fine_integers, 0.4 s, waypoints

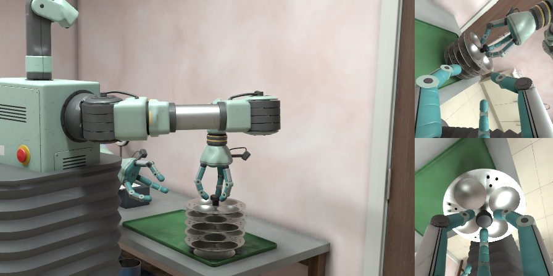R 448 -245 181, 0 0 -100, -94 -34 0, 39, tips 0 -27 146, 24 14 147, -24 14 146. L 381 -79 194, 21 -94 -28, 2 -28 96, 72, tips 0 23 147, 47 -27 147, -47 -27 146. Base. Camera -832 -1182 594, 79 60 -15, 61 -79 2
44816,-24515,18148,-25735,17989,-8,3934,0,-2743,14632,2386,1413,14651,-2405,1405,14631,38090,-7925,19384,18459,1648,1814,7208,0,2313,14685,4702,-2715,14695,-4738,-2733,14638,0,0,0

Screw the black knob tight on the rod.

44962,-24598,18250,-25273,18593,-121,3033,0,-2343,14632,1986,1113,14651,-2005,1206,14631,38069,-7934,19388,18453,1648,1811,7163,0,2328,14651,4675,-2687,14695,-4711,-2705,14639,-8,22,0
